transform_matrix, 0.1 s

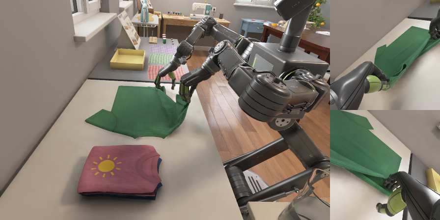R 479 -188 22, -14 0 -99, 99 0 -14, 52, tips 15 13 124, 21 80 125, 4 80 125, -13 81 122, -28 83 109. L 412 92 115, 0 0 -100, -100 0 0, 0, tips 15 -43 126, 20 -56 127, 3 -50 126, -12 -47 122, -28 -49 109. Base. Camera 558 815 495, -7 -85 -52, -100 4 7
right matrix: 0.000 0.990 -0.141 0.479 1.000 0.000 0.000 -0.188 0.000 -0.141 -0.990 0.022; gripper: 0.052; thumb: 0.015 0.013 0.124; index: 0.021 0.080 0.125; middle: 0.004 0.080 0.125; ring: -0.013 0.081 0.122; little: -0.028 0.083 0.109
left matrix: -0.004 -1.000 0.003 0.412 -1.000 0.004 0.003 0.092 -0.003 -0.003 -1.000 0.115; gripper: 0.000; thumb: 0.015 -0.043 0.126; index: 0.020 -0.056 0.127; middle: 0.003 -0.050 0.126; ring: -0.012 -0.047 0.122; little: -0.028 -0.049 0.109
base: 0.000 0.000 0.000

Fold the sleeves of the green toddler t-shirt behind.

right matrix: -0.001 0.990 -0.142 0.479 1.000 0.001 0.000 -0.188 0.000 -0.142 -0.990 0.022; thumb: 0.015 0.014 0.124; middle: 0.005 0.081 0.125
left matrix: -0.004 -1.000 0.009 0.391 -1.000 0.004 0.008 0.088 -0.008 -0.009 -1.000 0.112; thumb: 0.019 -0.079 0.108; index: 0.020 -0.034 0.117; middle: 0.005 -0.040 0.120; ring: -0.012 -0.048 0.122
